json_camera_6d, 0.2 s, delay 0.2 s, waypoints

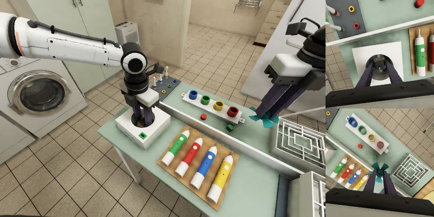R 305 10 397, -1 66 75, 100 6 -4, 24. L -74 46 530, 0 66 75, 77 48 -42, 45. Base. Camera 1323, 0 -66 -75
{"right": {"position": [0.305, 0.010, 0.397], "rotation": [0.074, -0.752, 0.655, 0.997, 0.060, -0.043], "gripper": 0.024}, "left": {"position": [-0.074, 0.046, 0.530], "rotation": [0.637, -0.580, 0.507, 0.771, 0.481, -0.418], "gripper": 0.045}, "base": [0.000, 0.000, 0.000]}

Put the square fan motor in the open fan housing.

{"right": {"position": [0.224, 0.004, 0.410], "rotation": [0.156, -0.744, 0.649, 0.988, 0.119, -0.101], "gripper": 0.000}, "left": {"position": [-0.099, -0.004, 0.478], "rotation": [0.644, -0.578, 0.502, 0.765, 0.485, -0.423], "gripper": 0.045}, "base": [0.000, 0.000, 0.000]}
